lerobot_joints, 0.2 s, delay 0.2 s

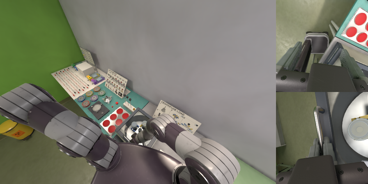R joints -49 19 84 69 111 30 -119, 202 138 1028, -16 54 -83, 83 -39 -41, 12. L joints 82 9 34 115 0 22 -2, 102 485 1181, 0 1 -100, 98 -18 0, 94. Torso joints 971. Base. Camera 18 26 1847, 66 18 -73, 26 -97 0
{"right_j1.pos": -49.1, "right_j2.pos": 18.6, "right_j3.pos": 83.9, "right_j4.pos": 69.4, "right_j5.pos": 111.1, "right_j6.pos": 30.5, "right_j7.pos": -119.5, "right_grip.pos": 13, "left_j1.pos": 82.0, "left_j2.pos": 9.0, "left_j3.pos": 34.1, "left_j4.pos": 114.5, "left_j5.pos": -0.1, "left_j6.pos": 21.7, "left_j7.pos": -2.1, "left_grip.pos": 100, "t1.pos": 971.1, "forward.pos": 0.0, "left.pos": 0.0, "turn_left.pos": 0.0}

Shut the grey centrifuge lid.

{"right_j1.pos": -49.2, "right_j2.pos": 18.2, "right_j3.pos": 84.4, "right_j4.pos": 69.4, "right_j5.pos": 111.8, "right_j6.pos": 30.4, "right_j7.pos": -119.6, "right_grip.pos": 30, "left_j1.pos": 82.0, "left_j2.pos": 9.0, "left_j3.pos": 34.1, "left_j4.pos": 114.5, "left_j5.pos": -0.1, "left_j6.pos": 21.8, "left_j7.pos": -2.1, "left_grip.pos": 100, "t1.pos": 970.8, "forward.pos": 0.1, "left.pos": 0.0, "turn_left.pos": 0.0}
